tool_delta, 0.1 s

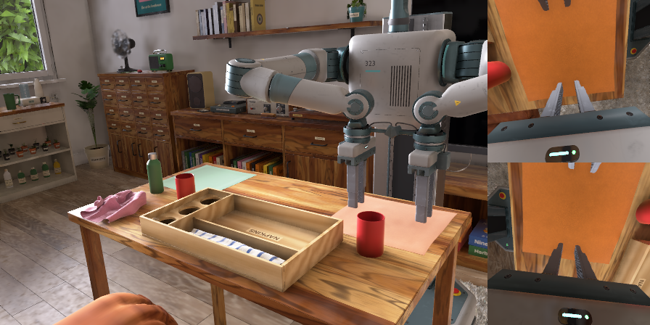R 277 424 1023, 0 100 0, -64 0 -77, 30. L 410 423 910, 0 100 0, 64 0 77, 30. Base. Camera 460, -2 28 96, 100 6 0

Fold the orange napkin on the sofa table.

R501500508500500500500 L499500509 B500500500
